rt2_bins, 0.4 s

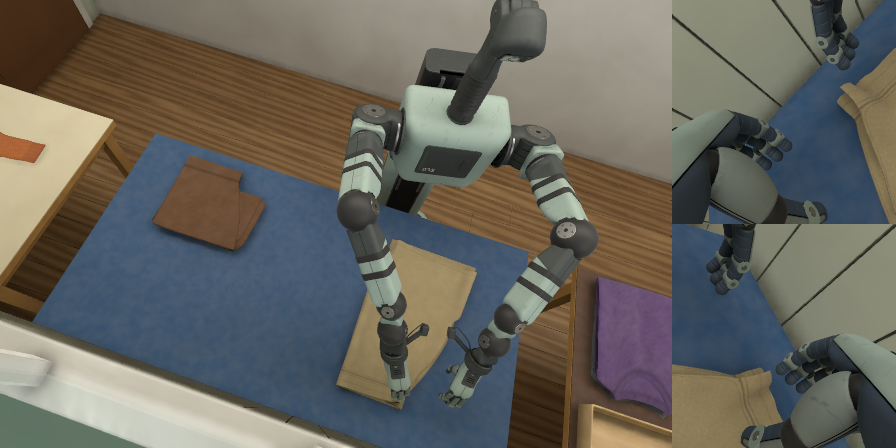R 660 -59 88, -2 13 -99, 97 24 1, 52, tips 12 7 105, 18 71 105, 4 72 105, -10 73 102. L 660 67 88, -1 -12 -99, -97 25 -2, 52, tips 13 -7 104, 17 -71 105, 3 -71 105, -11 -72 102. Base. Camera 750 -298 1175, -42 3 -91, -10 99 7

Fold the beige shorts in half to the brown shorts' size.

0 128 128 128 128 128 128 90 128 128 128 128 128 128 128 128 128 128 128 128 128 128 128 128 128 128 91 128 128 128 128 128 128 128 128 128 128 128 128 140 147 92
